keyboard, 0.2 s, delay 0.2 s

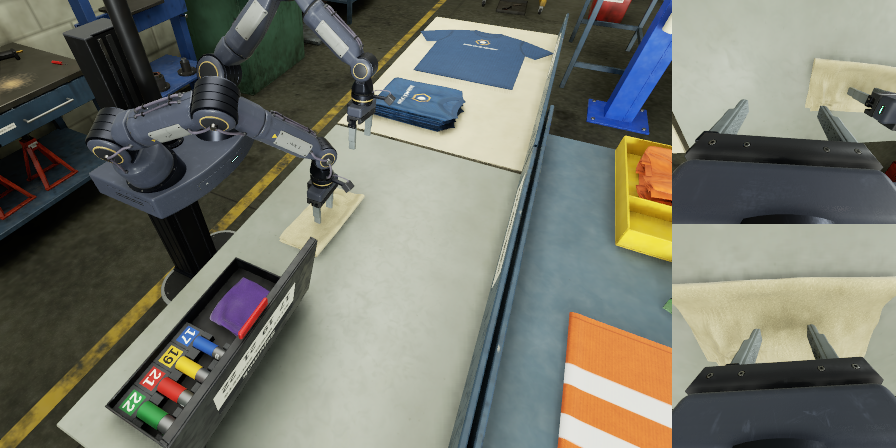R -45 823 832, -1 100 0, -46 0 -89, 66. L 74 693 1040, -2 99 -13, -49 -12 -87, 101. Base. Camera 855, -1 73 69, 100 1 0

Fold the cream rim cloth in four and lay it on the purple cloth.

R> f4 x13
